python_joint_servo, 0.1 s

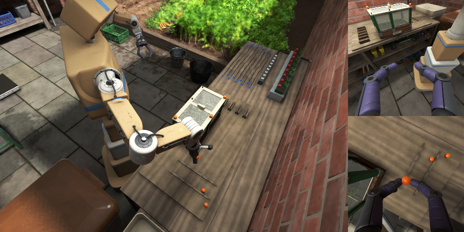R joints 87 89 -97 103 -68 -9 -132, 324 -559 208, 24 -6 -97, -57 -82 -9, 13, tips 0 -15 145, 0 15 146. L joints 78 65 -101 71 -54 60 106, 370 339 239, 1 -86 -51, -100 -1 0, 38, tips 0 28 146, 0 -27 146. Torso joints 649. Base. Camera 11 -858 1073, 29 54 -79, 90 -42 4
right.servo_j([1.523, 1.558, -1.686, 1.798, -1.181, -0.151, -2.312])
right.gripper.move(0.013)
right.move_thumb(0.000, -0.015, 0.145)
right.move_index(0.000, 0.015, 0.146)
left.servo_j([1.357, 1.137, -1.765, 1.247, -0.935, 1.051, 1.843])
left.gripper.move(0.038)
left.move_thumb(0.000, 0.028, 0.146)
left.move_index(0.000, -0.027, 0.146)
torso.move(0.649)
base.move(0.000, 0.000, 0.000)

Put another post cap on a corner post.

right.servo_j([1.576, 1.478, -1.611, 1.862, -1.266, -0.113, -2.447])
right.gripper.move(0.000)
right.move_thumb(0.000, -0.003, 0.140)
right.move_index(0.000, -0.004, 0.138)
left.servo_j([1.357, 1.138, -1.765, 1.247, -0.935, 1.051, 1.843])
left.gripper.move(0.039)
left.move_index(0.000, -0.028, 0.147)
